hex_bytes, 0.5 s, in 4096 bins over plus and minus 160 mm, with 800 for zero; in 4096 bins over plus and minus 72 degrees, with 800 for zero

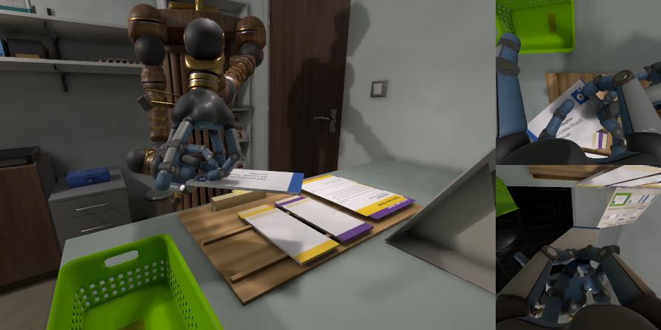R -94 160 535, 83 -3 -56, 37 -73 58, 5, tips 0 -12 177, 11 -2 177, -1 13 177, -12 2 177. L -100 157 466, -5 97 -23, -96 1 26, 29, tips 0 24 161, 130 0 169, 1 -24 162, -130 0 169. Base. Camera 330, -1 26 96, 100 2 0

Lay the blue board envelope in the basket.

800800800800800800FFF8008008007F48008008008008008008008007E879075385482F829D6980080080087C8007A47FA7FC8017718007A6800800800
